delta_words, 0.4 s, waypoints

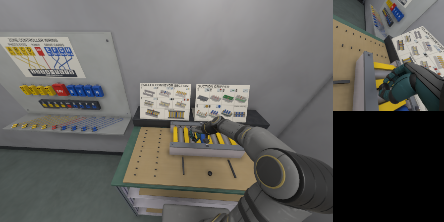R 170 544 443, 1 100 0, -65 1 76, 16, tips 13 25 104, 18 54 105, 3 55 105. Base. Camera 715, 0 60 80, 100 0 0

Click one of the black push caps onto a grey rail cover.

R left 104 down 18 away 5 ccw 12 close 15t502519493i499488496m500493497
